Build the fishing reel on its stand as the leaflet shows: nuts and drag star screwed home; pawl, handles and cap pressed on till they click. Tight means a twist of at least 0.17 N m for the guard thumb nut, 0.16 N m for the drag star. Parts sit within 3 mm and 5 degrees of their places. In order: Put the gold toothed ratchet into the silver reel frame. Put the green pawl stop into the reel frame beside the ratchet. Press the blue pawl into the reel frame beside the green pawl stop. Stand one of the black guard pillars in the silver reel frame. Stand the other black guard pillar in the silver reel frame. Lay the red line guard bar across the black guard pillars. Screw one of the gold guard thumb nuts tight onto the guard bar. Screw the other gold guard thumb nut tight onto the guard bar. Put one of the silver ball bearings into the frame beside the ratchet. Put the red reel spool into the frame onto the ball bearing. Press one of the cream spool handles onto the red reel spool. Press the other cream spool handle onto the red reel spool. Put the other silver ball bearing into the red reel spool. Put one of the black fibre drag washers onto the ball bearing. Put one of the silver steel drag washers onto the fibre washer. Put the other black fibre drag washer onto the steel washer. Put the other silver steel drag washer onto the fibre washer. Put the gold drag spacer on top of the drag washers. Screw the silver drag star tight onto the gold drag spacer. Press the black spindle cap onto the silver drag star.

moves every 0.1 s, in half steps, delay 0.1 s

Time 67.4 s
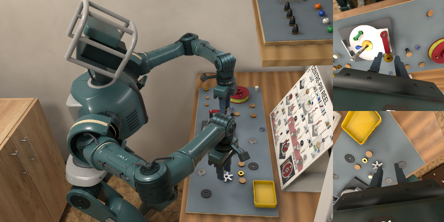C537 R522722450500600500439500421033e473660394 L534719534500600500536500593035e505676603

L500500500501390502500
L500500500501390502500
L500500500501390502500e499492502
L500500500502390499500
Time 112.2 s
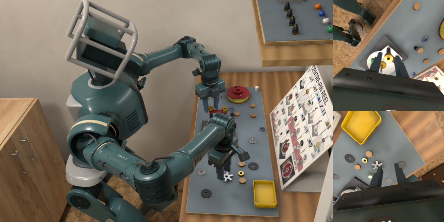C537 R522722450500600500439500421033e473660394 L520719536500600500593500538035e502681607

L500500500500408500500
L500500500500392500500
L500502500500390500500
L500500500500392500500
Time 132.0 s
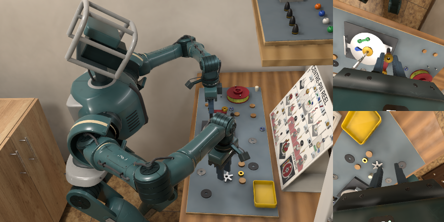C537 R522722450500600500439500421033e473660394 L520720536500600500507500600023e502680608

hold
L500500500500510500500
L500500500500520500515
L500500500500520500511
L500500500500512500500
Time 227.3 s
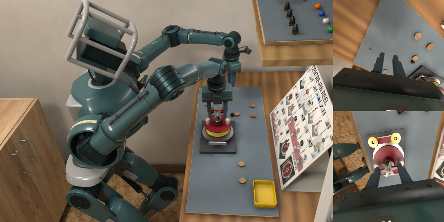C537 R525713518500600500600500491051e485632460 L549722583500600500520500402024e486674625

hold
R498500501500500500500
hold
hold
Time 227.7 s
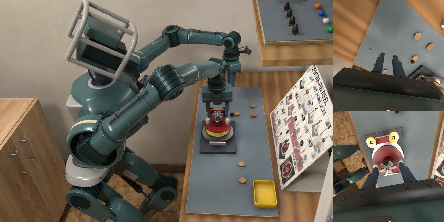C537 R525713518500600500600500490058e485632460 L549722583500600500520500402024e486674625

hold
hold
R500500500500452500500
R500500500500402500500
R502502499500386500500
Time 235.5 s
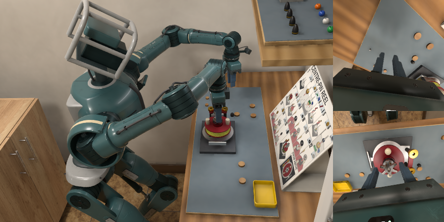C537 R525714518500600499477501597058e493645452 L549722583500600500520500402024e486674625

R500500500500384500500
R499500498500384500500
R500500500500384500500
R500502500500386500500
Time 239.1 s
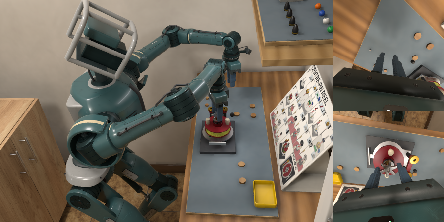C537 R525714518500600499488501599047e493646452 L549722583500600500520500402024e486674625

R504500499502616499500
R504500499502616499500
R504500499502616499500
R504500499502616499500
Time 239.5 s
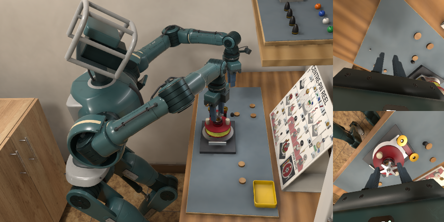C537 R525714518499600499568501573047e490640455 L549722583500600500520500402024e486674625

R503500497499616498500
R503500497499610498500
R503500497499574498500
R501500498499536498515
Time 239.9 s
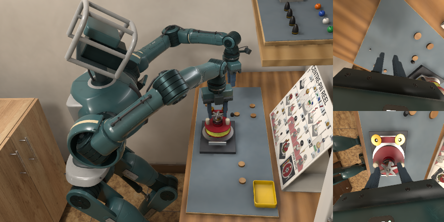C537 R525714518499600500600501501047e487635458 L549722583500600500520500402024e486674625

R501500498499514498511
R502500499
hold
hold
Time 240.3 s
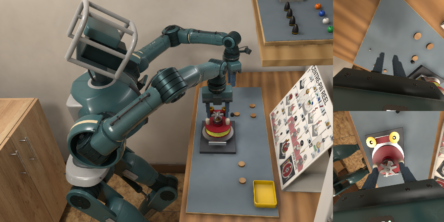C537 R525714518500600500600500491058e486634459 L549722583499600500520500402024e486674625

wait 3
R500500500500452500500
R500500500500402500500
R500500500500386500500
R500500500500388500500e514522485
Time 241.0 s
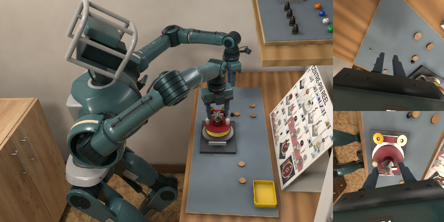C537 R525714518500600500596500528058e488636457 L549722583500600500520500402024e486674625

R500500500498386501500
R500500500500386500500
R500500500500386500500
R500500500500384500500
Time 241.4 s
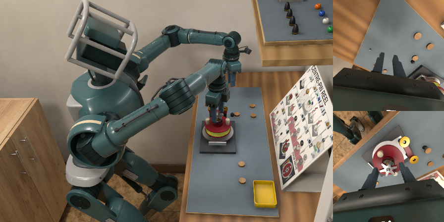C537 R525714518500600500541500591058e491642454 L549722583500600500520500402024e486674625

R500500500500386500500
R499500498500386500500
R500500500500384500500e508518491
R501500502500386500500
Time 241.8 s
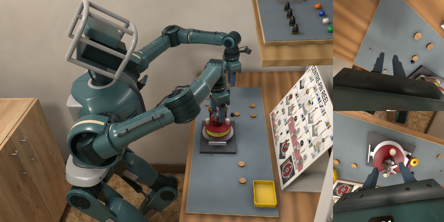C537 R525714518499600499456500590058e494648451 L549722583500600500520500402024e486674625

R500500500500386500500
R500500500500384500500
R500500500500386500500
R500500500500386500500
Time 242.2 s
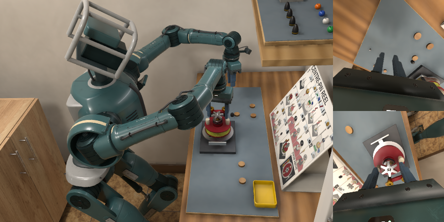C537 R525714518500600499403500523058e496652450 L549722583499600500520500402024e486674625

R500502500500386500500
R498502501500386500500e503512497
R500500500500386500500
R500498500500384500500
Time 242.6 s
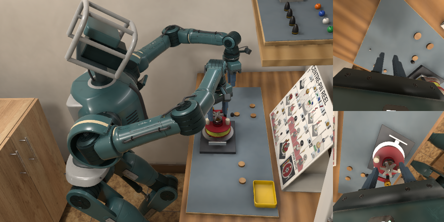C537 R525714518500600499427500432058e497657449 L549722583499600500520500402024e486674625

R500500500500384500500
R500500500500386500500
R500500500500386500500
R500500500500394500482
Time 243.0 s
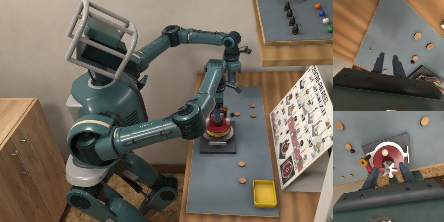C537 R525714518500600500496500400058e498660448 L549722583500600500520500402024e486674625

R500500500500432500500
R500502500500474500500
hold
hold
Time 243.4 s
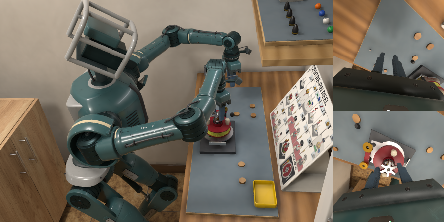C537 R525714518500600500546500411047e499662448 L549722584500600500520500402024e486674625

hold
R501500498498500501490
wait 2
R501502498499546498500e498488501
R501502498499590498500
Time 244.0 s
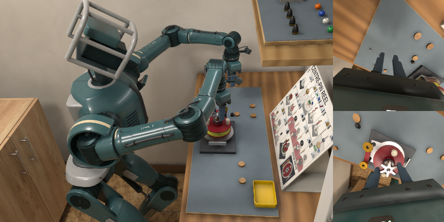C537 R525714518500600500535500406047e499661448 L549722583500600500520500402024e486674625

R501502498498606501500
R501502498498606501500
R501502498500608500500
R499502498500608500500
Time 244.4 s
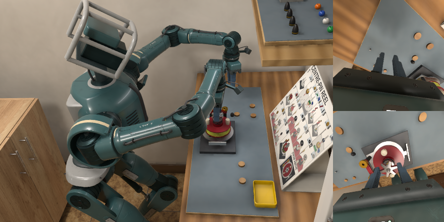C537 R525714518500600500467500406047e498659448 L549722583500600500520500402024e486674625

R499502498498606501500e495482504
R502502499500606500500
R502502499500608500500
R502502499500606500500
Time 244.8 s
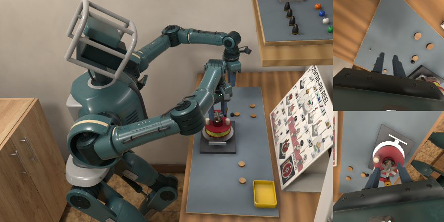C537 R525714518500600500405500469047e497655449 L549722583500600500520500402024e486674625

R502502499500604500500e493478504
R502502499500606500500
R502502499501606502500
R502502499500606500500
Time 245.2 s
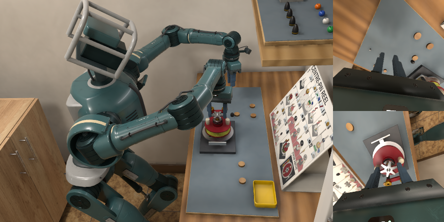C537 R525714518500600499411500546047e496651450 L549722583500600500520500402024e486674625

R502502499500606500500
R502502499500600500500
R502502499502578499500
R502502499502554499500
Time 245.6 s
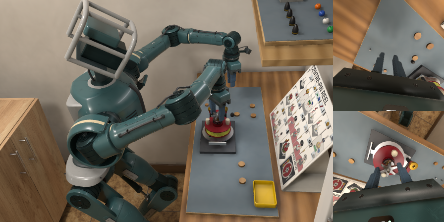C537 R525714518500600499463501593047e494647451 L549722583500600500520500402024e486674625

R502502499500544500500e493486506
R502502499500542500500
R504502499502540499500
R504502499502540499500
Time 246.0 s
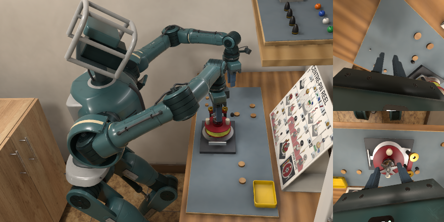C537 R525714518500600499491501600047e493645452 L549722583500600500520500402024e486674625

R504502499502542499500
R504502499502540499500
R504502499502530499500
R500500500500498500500
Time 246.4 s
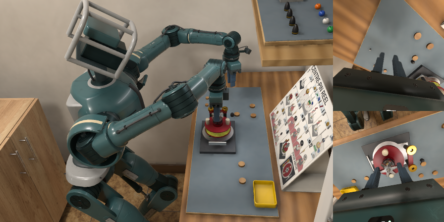C537 R525714518500600499521501598047e492643453 L549722583500600500520500402024e486674625

hold
hold
hold
hold
R502500499500510500500
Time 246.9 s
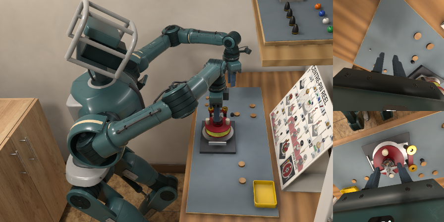C537 R525714518500600499517501598047e492643453 L549722583500600500520500402024e486674625

R500500500500520500514
R500500500500518500511
R500500500500510500500
hold
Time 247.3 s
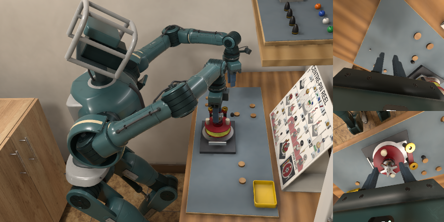C537 R525714518500600499527501596058e492643453 L549722583499600500520500402024e486674625

hold
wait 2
R499478498
R499458490
R495456460
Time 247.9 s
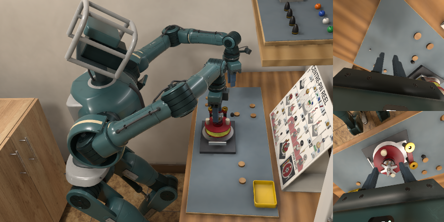C537 R525712518500600499528501596058e492642453 L549722583499600500520500402024e486674625

R488466431 L499500496
R484478411 L497506476
R483488407 L494512452
R485492404500500500500 L489520426
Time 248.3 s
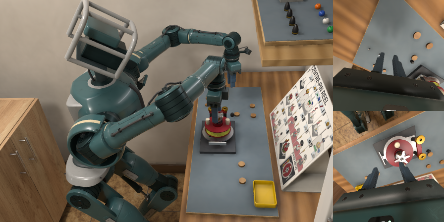C537 R523705504500600499528501596058e488637440 L548722581500600500520500402024e486674625

R485492404 L486524410
R484494403 L486526402
R484494403e456498421 L487526406e540502457
R484494403e451500425 L489526428
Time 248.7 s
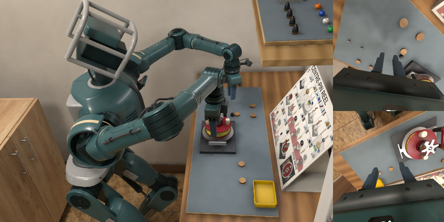C537 R519703480500600500528500596058e478636416 L545728560500600500520500402024e496676616

R484494403500500500500 L492522452
R485492406 L496514478
R487494412 L500504494
R488502431 L500500500
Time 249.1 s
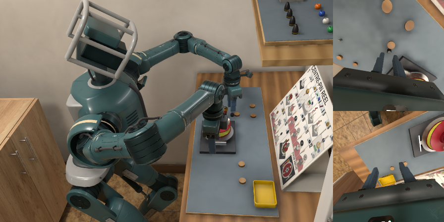C537 R516701462501600500528499596058e469638403 L544732551500600500520500402024e498677612

R491508457
R496506480
R500502494
hold
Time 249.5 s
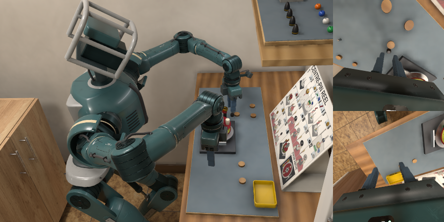C537 R514702451500600500528500596058e464641396 L544732551500600500520500402024e498677612

hold
hold
L500518500
L502534499
L500540500
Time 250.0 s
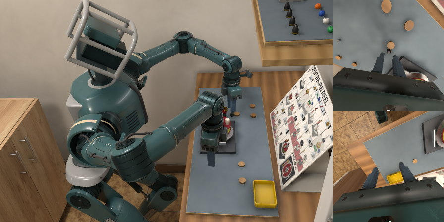C537 R514702451500600500528500596058e464641396 L544735551500600500520500402024e499678612

L499536498
L500524500
L500510500500498500484
L500502500500500500500
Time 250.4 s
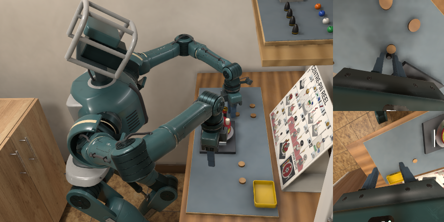C537 R514702451500600500528500596058e464641396 L544741551500600500520500402024e499681612

hold
hold
hold
hold
L500484500
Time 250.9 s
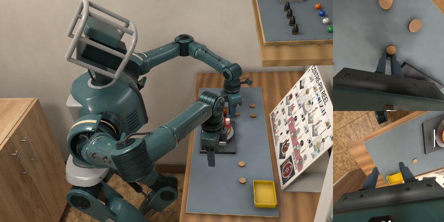C537 R514702451500600500528500596058e464641396 L544741551500600500520500402014e499681612

L500468500
L500458500
L499452498
L496436495e503468495
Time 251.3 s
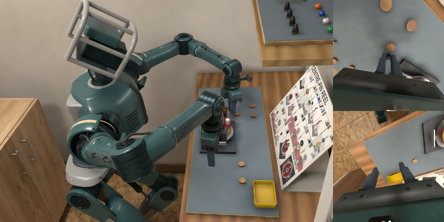C537 R514702451500600500528500596058e464641396 L544734551500600500520500402014e499678612

L492420486
L482420468
L471432450
L463446438
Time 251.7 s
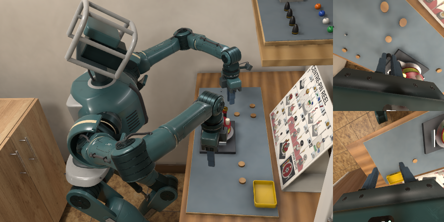C537 R514702451500600500528500596058e464641396 L542719547500600500520500402014e500672610

L459456431
L458462427
L458462427
L458462427e520468448
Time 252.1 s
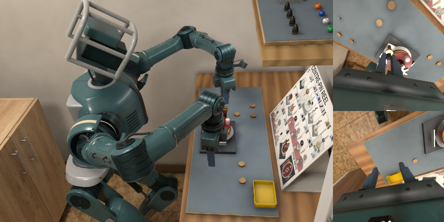C537 R514702451500600500528500596058e464641396 L532708531500600500520500402014e506665599

L461468432
L474494453
L486518475
L493518492
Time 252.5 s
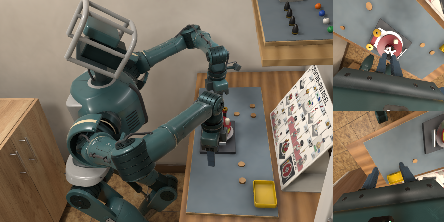C537 R514702451500600500528500596058e464641396 L525704518500600500520500402014e509662591

hold
hold
hold
hold
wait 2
